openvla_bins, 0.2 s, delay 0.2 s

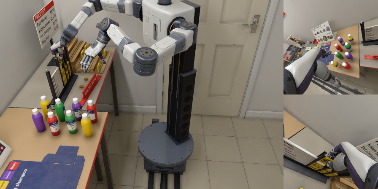R -544 -233 1708, -3 77 64, -99 -11 8, 2, tips 15 36 124, 25 53 126, 6 54 125, -10 40 60, -20 38 54. L -250 -154 1370, 2 79 61, 86 -33 40, 96, tips 15 12 123, 21 -106 124, 4 -106 125, -13 -107 122, -28 -104 102. Base. Camera 1855, -2 -79 -61

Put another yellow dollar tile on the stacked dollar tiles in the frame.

128 128 128 128 128 128 13 127 117 131 130 134 130 128 134 130 128 128 128 127 129 128 128 128 128 128 128 128 255 128 128 128 128 128 128 128 128 128 128 128 128 128 128 128 128 128 128
